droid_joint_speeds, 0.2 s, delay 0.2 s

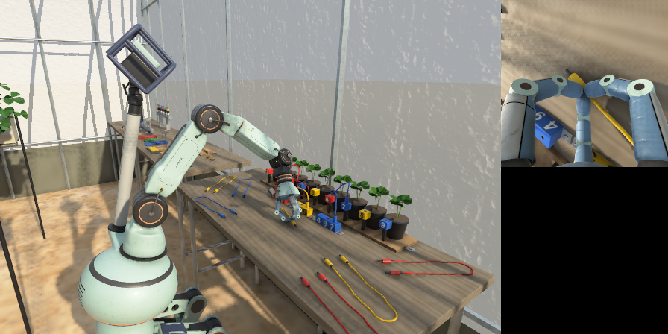R joints 10 18 97 -37 63 -63, 447 -223 21, -17 -55 -82, 23 79 -57, 5, tips 0 -11 131, 9 4 133, -10 4 132. Torso joints 68. Base. Camera -228 -1028 561, 50 82 -30, 85 -52 -1

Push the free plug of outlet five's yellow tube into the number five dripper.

[0.00, -0.02, -0.03, 0.01, 0.04, -0.03, 1.00, 0.000, 0.000, 0.000, -0.003, -0.001, -0.005, 0.000, 0.000, 0.000, 0.000, 0.000, 0.000, 0.00]
